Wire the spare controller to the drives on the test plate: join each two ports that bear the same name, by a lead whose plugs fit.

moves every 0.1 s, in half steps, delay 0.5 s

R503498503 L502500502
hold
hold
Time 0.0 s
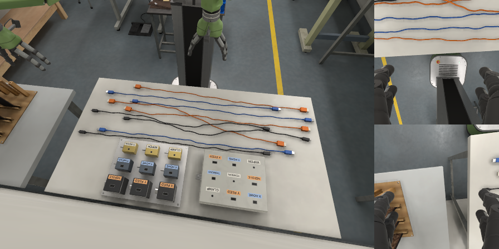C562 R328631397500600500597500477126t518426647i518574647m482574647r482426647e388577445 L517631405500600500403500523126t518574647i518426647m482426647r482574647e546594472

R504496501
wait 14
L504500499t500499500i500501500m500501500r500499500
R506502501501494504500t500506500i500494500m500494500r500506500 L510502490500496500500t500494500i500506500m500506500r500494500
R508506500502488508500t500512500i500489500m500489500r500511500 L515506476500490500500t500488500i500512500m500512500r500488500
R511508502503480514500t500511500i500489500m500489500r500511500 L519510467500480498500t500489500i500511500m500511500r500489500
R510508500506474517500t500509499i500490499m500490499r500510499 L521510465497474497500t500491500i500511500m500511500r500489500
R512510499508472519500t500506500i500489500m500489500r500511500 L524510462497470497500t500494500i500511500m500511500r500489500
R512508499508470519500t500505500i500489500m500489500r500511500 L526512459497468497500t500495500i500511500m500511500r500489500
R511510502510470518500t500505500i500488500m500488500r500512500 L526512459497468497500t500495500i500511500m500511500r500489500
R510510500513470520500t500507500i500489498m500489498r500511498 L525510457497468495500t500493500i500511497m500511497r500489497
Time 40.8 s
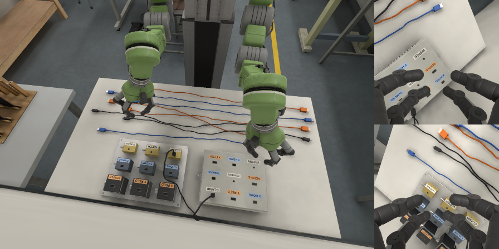C562 R445632337465594496582532548035t518474631i518526631m482518647r482482646e468603411 L558631294534592482560464428036t518526630i518474631m482482646r482518647e551611371

R431520512523478519500 L559522524517524474500
R435526511523478519500 L555528526517524474500
R437532510523478521500 L551532527516522472500
R443538509523478519500 L549538526516522472500
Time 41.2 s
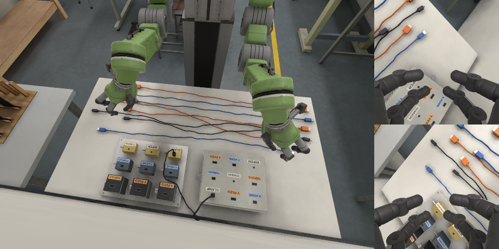C562 R429632340452588507568532566035t518474631i518526631m482518647r482482646e465600409 L572632298548586486539465415036t518526630i518474631m482482646r482518647e555614375

R446546508523478519500 L545544525517522474500
R450552507525478519500 L541550526517522474500
R457556508525478519500 L536550525517524474500
R463562506523478519500 L532556522517524474500
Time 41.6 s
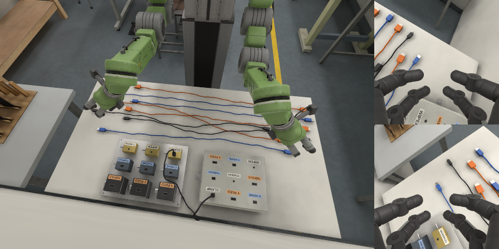C562 R414637342439578513552527581035t518474631i518526631m482518647r482482646e463604409 L585638303562577487516471406036t518526630i518474631m482482646r482518647e557622381

R468566505523478519500 L529560518515522474500
R474570504523478519500 L524566515515522474500
R478574503520478518500 L520570514515522474500
R482574504515486511500 L517572511510516481500
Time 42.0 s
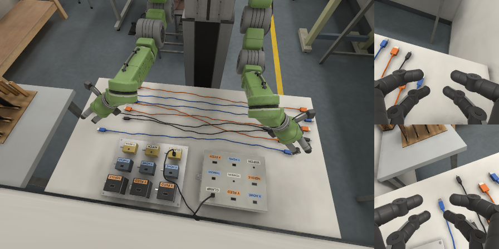C562 R403648343427566516535516592035t518474631i518526631m482518647r482482646e461611409 L594648308574566484495482402036t518526630i518474631m482482646r482518647e559633391

R484568504505494505500 L514568509506508490500
R490554502500496502500 L512552506
R495538503 L507538503
R498520502 L502520502
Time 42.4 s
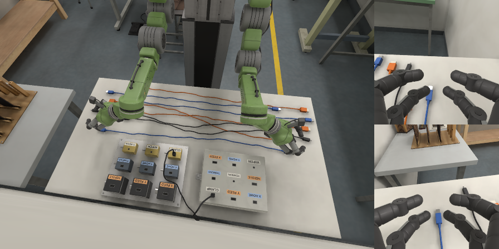C562 R397661343417554515520504598035t518474631i518526631m482518647r482482646e461617410 L599660311581555479478495403036t518526630i518474631m482482646r482518647e560639398

R500510502 L501512504
hold
R500500502
hold
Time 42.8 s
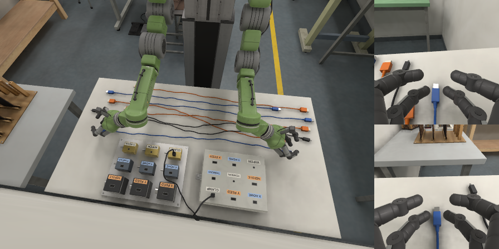C562 R393674343414550513515500599035t518474631i518526631m482518647r482482646e461623409 L602673312583550477473501404036t518526630i518474631m482482646r482518647e561643403

hold
R501508504500502500500 L500510502500502500500
R499518504 L500520502
R498522502 L500524502
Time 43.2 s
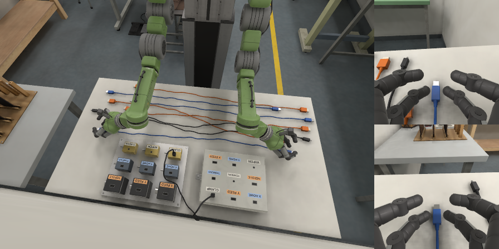C562 R393677343414550513515500599035t518474631i518526631m482518647r482482646e461624409 L602676312583550476473500404036t518526630i518474631m482482646r482518647e561644403

R500520502 L498518500
R502512502 L498510502
R500504502 L500504502
L500502502
L500502500
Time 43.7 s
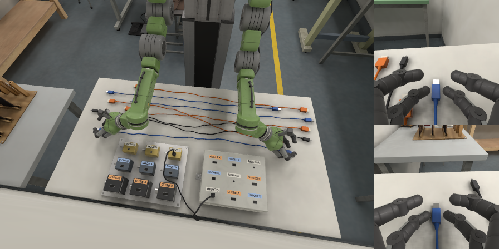C562 R393678344414550513515500599035t518474631i518526631m482518647r482482646e460625408 L602678312583550476472500404036t518526630i518474631m482482646r482518647e561644404

L500502500
hold
hold
hold
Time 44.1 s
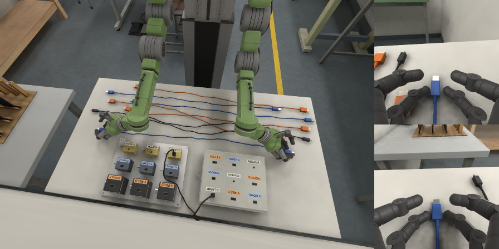C562 R393682344414550513516500599035t518474631i518526631m482518647r482482646e460626407 L602681312583550476472500404036t518526630i518474631m482482646r482518647e561644403

Lm500519494r500481494
hold
Lm500518494r500482493
Lm500523490r500476488
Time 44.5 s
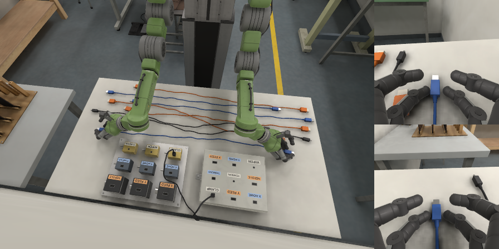C562 R393682344414550513515500599035t518474631i518526631m482518647r482482646e460626407 L602682312583550476472500404036t518526630i518474631m482482646r482518647e561644403

Lm500523489
hold
hold
hold
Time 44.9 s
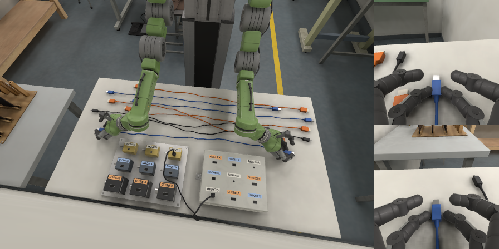C562 R393682344414550513515500599035t518474631i518526631m482518647r482482646e460626407 L602682312583550476472500404036t518526630i518474631m482487646r482514646e561644403

hold
Rm500481494r500519494
hold
Rm500482493r500518493
Rm500476489r500523489
hold
Rm500477489
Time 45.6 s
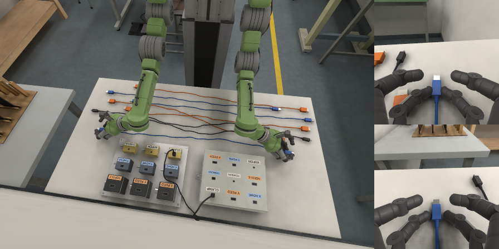C562 R393682344414550513515500599035t518474631i518526631m482515646r482485646e460626407 L602682312583550476472500404036t518526630i518474631m482487646r482514646e561644403

hold
hold
hold
R504478501498502498500 L497478503497498503500
R508456500495504497500 L495456503495494507500
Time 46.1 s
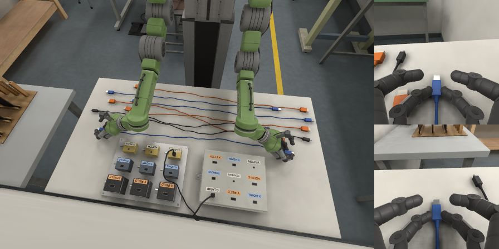C562 R393682344414550513515500599036t518474631i518526631m482513646r482487646e460626407 L602682312583550476472500404036t518526630i518474631m482487646r482514646e561644403

R510438500488510492500 L493440504491488514500
R510428500481516488500 L493434504488482519500
R513420495478520483500 L490428502485480524500
R517420492477522481500 L488426501485478526500
R518418488475522481500 L485426499485476526500
R520420487475524481500 L484428500483476526500
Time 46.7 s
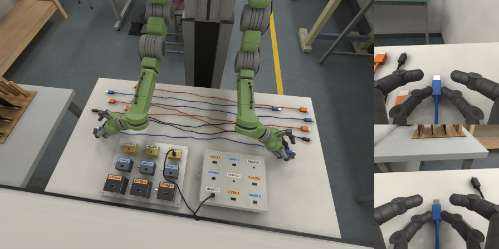C562 R394676343416552514517502598036t518474631i518526631m482513646r482487646e461623409 L601676312582552477475497403036t518526630i518474631m482487646r482514646e561643403

R521422485476524483500 L482428500483476526500
R523424484476522483500 L481428498483476526500
R527426482475522481500 L479430497485476526500
R530426479475522481500 L475430498485476526500
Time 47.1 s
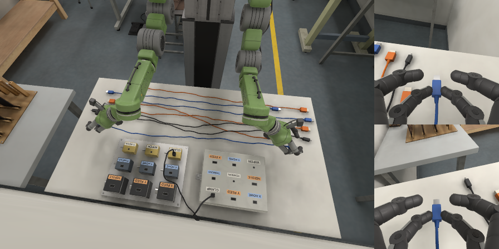C562 R397662342424563515530514594036t518474631i518526631m482513646r482487646e460618408 L599663312576563481489484402036t518526630i518474631m482487646r482514646e561640399

R535432476475522481500 L470434496483476526500
R539438473475522481500 L466436495483476526500
R544442469475522481500 L462440496485476526500
R548448467475522481500 L458444495485478526500
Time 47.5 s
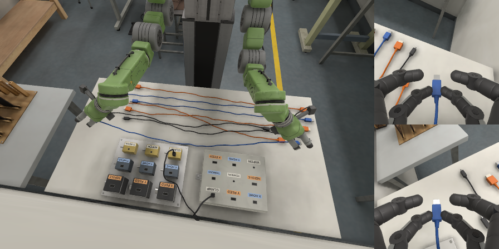C562 R402646339435575514548525584036t518474631i518526631m482513646r482487646e459609405 L595648312565574485510472404036t518526630i518474631m482487646r482514646e561632392

R553456463475522481500 L452450495483478526500
R557464460475520481500 L445456494483476526500
R560472458475520481500 L439462493484476528500
R562480455475522481500 L434470490484478528500
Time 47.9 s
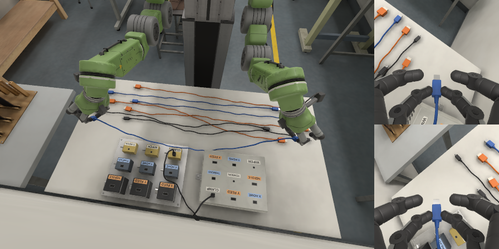C562 R411630332450586508567532567036t518474631i518526631m482513646r482487646e458597399 L587633310551585486535465413036t518526630i518474631m482487646r482514646e561618384

R564488455473522481500 L432480489483478526500
R565494454473520481500 L430488489483476526500
R563500453475520481500e514516478 L427494488483476526500e490500494
R563506451475522481500 L429500487483478526500
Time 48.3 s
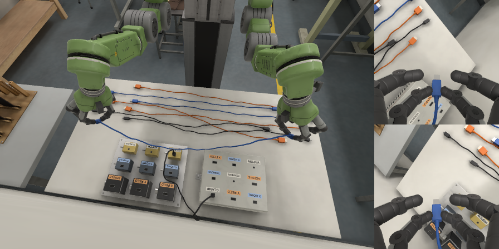C562 R421622324462592499579533552036t518474631i518526631m482513646r482487646e458593395 L577624308538591483554463424036t518526630i518474631m482487646r482514646e560607384

R559520454473522481500 L431516487481478527500
R552540457473520481500e507532494 L438532488481478527500e487552497
R538562469473520481500e506512507 L451550491484478528500e495564507
R527576482473522481500 L469564497484476528500
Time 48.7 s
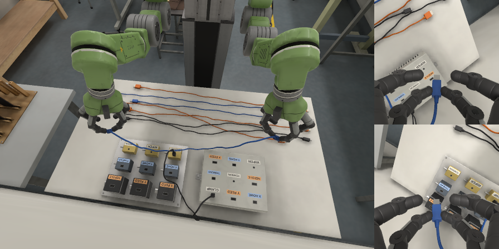C562 R436620313474596487590529532036t518474631i518526631m482513646r482487646e461594390 L562619305523595477573468439036t518526630i518474631m482487646r482514646e558603383

R517584494471522482500 L482574502483476526500
R510586498471520482500 L488576503481478527500
R506596501476518483500 L493586504483478526500
R504598501480516486500 L495588503485480524500
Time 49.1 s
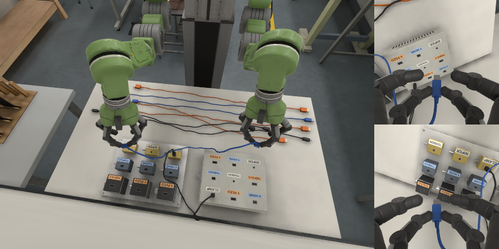C562 R450626301485595472598519510036t518474631i518526631m482513646r482487646e464601389 L545624301508594467588478459036t518526630i518474631m482487646r482514646e554613383

R502588502488510492500 L496582501491488514500
R500574502 L498574502
R500554502 L500554502498498500500
R500540502 L500538502
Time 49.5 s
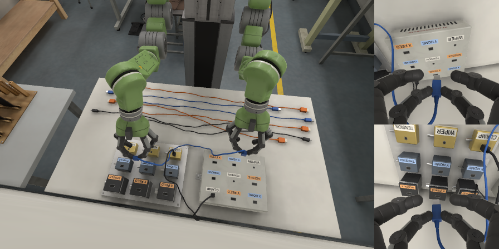C562 R453642298491590458600507494036t518474631i518526631m482513646r482487646e464615396 L541638300498590457596490474036t518526630i518474631m482487646r482514646e556627388

R500520502 L500520502
R500510502 L501512504
hold
hold
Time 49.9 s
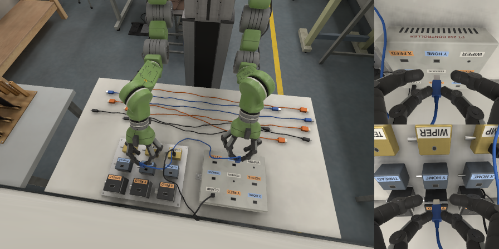C562 R454662298493587450599500485036t518474631i518526631m482513646r482487646e465628404 L540658300493587451599500484036t518526630i518474631m482487646r482514646e558640398

hold
hold
R499500504 L500500502500500502500
R497502505 L498502502
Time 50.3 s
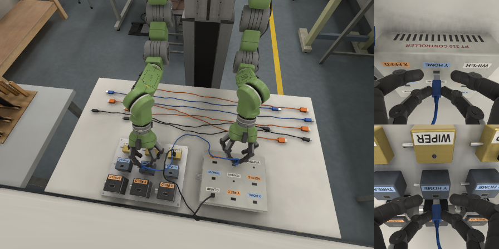C562 R454666298493586450599500486036t518474631i518526631m482513646r482487646e465629404 L540662300493587451599499485036t518526630i518474631m482487646r482514646e559641400

R497502505500502500500 L500504502
R498504502 L500504502
R500504502 L500504502
R500504502 L500506502
R500504502 L500506502
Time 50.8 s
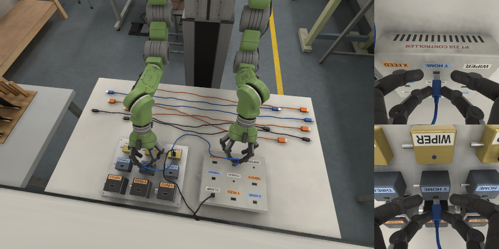C562 R454667298493587450599500486036t518474631i518526631m482513646r482487646e465629405 L540663300492587451599500485036t518526630i518474631m482487646r482514646e559641400

R500506502 L500506502
R500510502 L498510502
R500514502 L498514502
R500518500 L500518500
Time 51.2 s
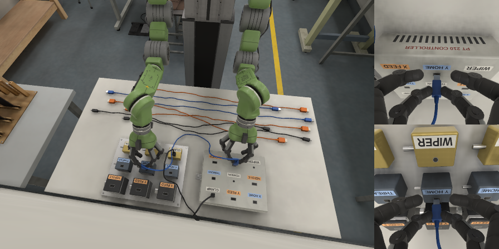C562 R453668298492587451599500485036t518474631i518526631m482513646r482487646e465630405 L540664300492587451599500485036t518526630i518474631m482487646r482514646e559642400

R500520500 L500520498
R500516500
L500512500
R500506502 L500504502
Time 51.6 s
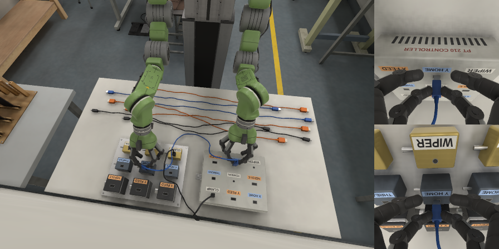C562 R453670298492586450599500485036t518474631i518526631m482513646r482487646e465630405 L540665300492587451599500485036t518526630i518474631m482487646r482513646e559642401

R500498502 L500498502
R500498502 L500496500
hold
R499498504
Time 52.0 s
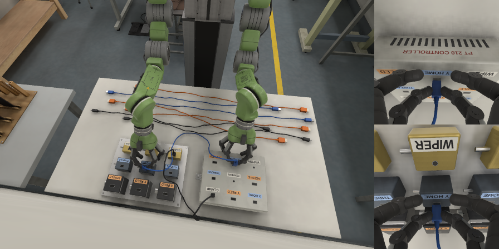C562 R453671298492586449599500485036t518474631i518526631m482513646r482487646e465630405 L540667300492586450599500485036t518526630i518474631m482487646r482513645e559643401

hold
hold
Lm500518492r500481491
Lm500491500r500509500
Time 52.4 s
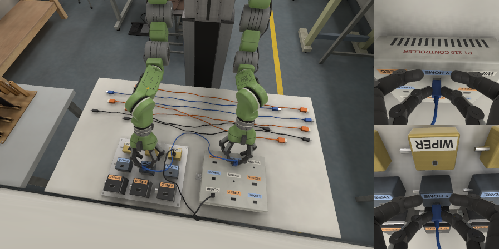C562 R453670298492586450599500485036t518474631i518526631m482513646r482487646e465630405 L540666300492587451599500485036t518526630i518474631m482487646r482513646e559642401

Lm500487499r500513499
Lm500485499r500515499
Lm500494500r500506500
Lm500503501r500496501
Lm500507502r500492502
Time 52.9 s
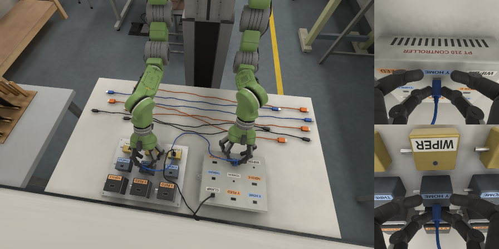C562 R453670298492587450599500485035t518474631i518526631m482513646r482487646e465630405 L540666300492587451599500485036t518526630i518474631m482487646r482513646e559642401

Lm500506501
hold
Lm500502500
hold
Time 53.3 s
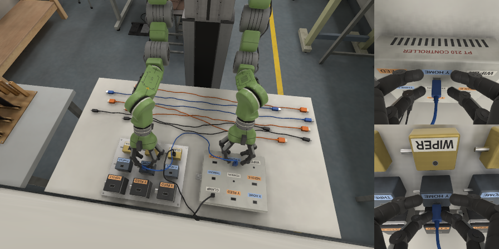C562 R453670298492587450599500485035t518474631i518526631m482513646r482487646e465630405 L540666300492587451599500485036t518526630i518474631m482475645r482526645e559642401

hold
hold
Rm500508500r500492500
Rm500513499r500487499
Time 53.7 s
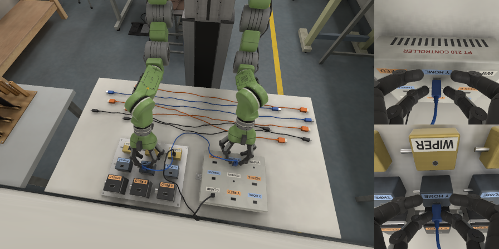C562 R453670298492587450599500485035t518474631i518526631m482513646r482487646e465630405 L540666300492587451599500485035t518526631i518474631m482481646r482519647e559642401

Rm500515499r500485499
Rm500507500r500493500
Rm500497501r500503501
Rm500493502r500507502
Rr500507501
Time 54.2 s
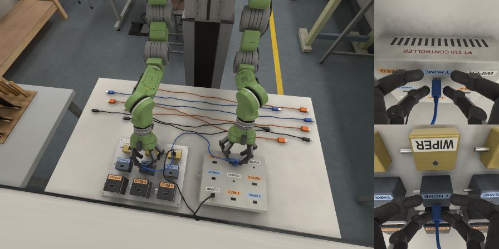C562 R453670298492587450599500485035t518474631i518526631m482514646r482486646e465630405 L540666300492587451599500485036t518526631i518474631m482482647r482518647e559642401

Rm500496500
Rm500498500
hold
hold
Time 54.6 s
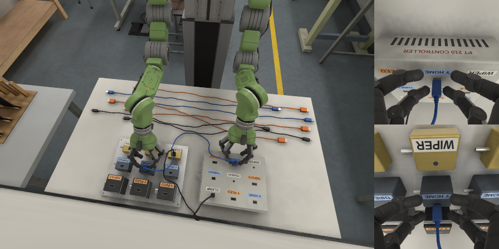C562 R453671298492587451599500485036t518474631i518526631m482525645r482475645e465630405 L540666300492587451599500485036t518526630i518474631m482482647r482518647e559642401

hold
R500490500 L500492502
R500482498 L500486502498502500500
R500478498500498500500 L500480500
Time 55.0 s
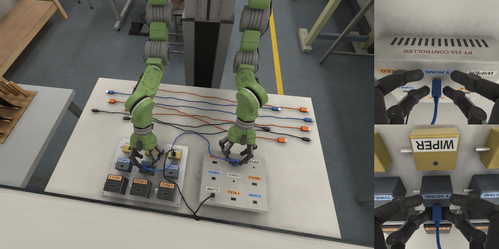C562 R453670298492587451599500485035t518474631i518526631m482519646r482482646e465630405 L540666300492587451599500485036t518526630i518474631m482482647r482518647e559642401

R502482500 L500482498500500500500
R502486500 L500486498
R502490500 L500490500
R500494500
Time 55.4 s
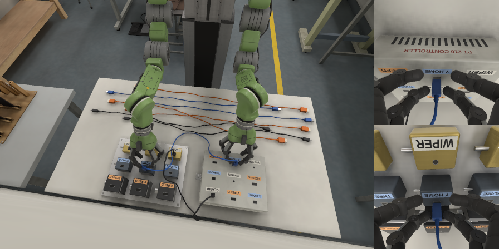C562 R453669298492586450599500485035t518474631i518526631m482518647r482482646e465630405 L540665300492587451599500484036t518526630i518474631m482482647r482518647e559642400

hold
hold
hold
Lm500519494r500481494
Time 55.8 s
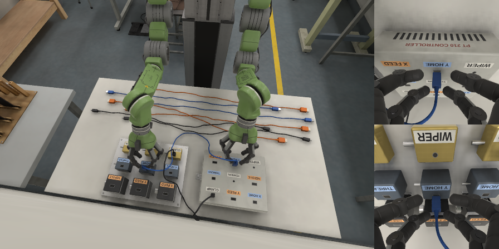C562 R453666297493587451599500486035t518474631i518526631m482518647r482482646e465628404 L540662299492587451599500484036t518526630i518474631m482482647r482518647e559641399

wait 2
Lm500516493r500484493
Lm500519490r500480490
Lr500481490
hold
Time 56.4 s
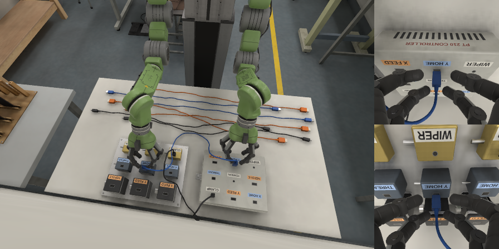C562 R453666297493587451599500486035t518474631i518526631m482518647r482482646e464628403 L540662299492586451599500484036t518526630i518474631m482490644r482510645e559641399

hold
Lm500519491
hold
hold
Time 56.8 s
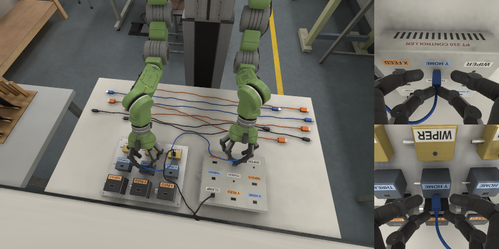C562 R453666297493587451599500486035t518474631i518526631m482518647r482482646e464628403 L540662299492586450599500484036t518526630i518474631m482492644r482508644e559641399

Rm500481494r500519494
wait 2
Rm500484493r500516493
Rm500481490r500519491
hold
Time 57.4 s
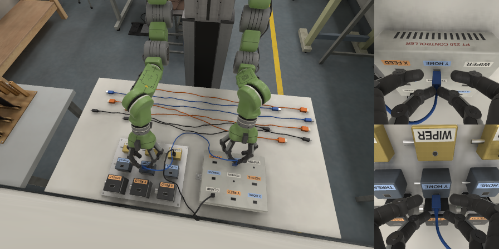C562 R453666297493587451599500486035t518474631i518526631m482514646r482486645e464628403 L540662299492586450599500484036t518526630i518474631m482492644r482508644e559641399

hold
hold
hold
R500510502 L500508502500498500500
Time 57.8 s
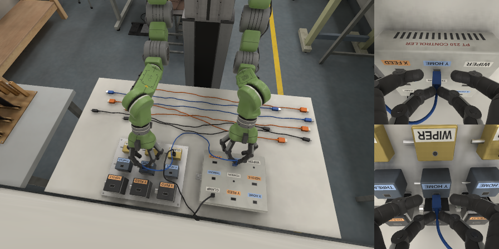C562 R453666297493587450599500486036t518474631i518526631m482509645r482491644e464628403 L540662299492586450599500484036t518526630i518474631m482492644r482508644e559641399

R500522502 L501518504
R501530504 L501526504
R501536504 L501534504
R500542502 L500540500504500499500
R500542502 L500540500
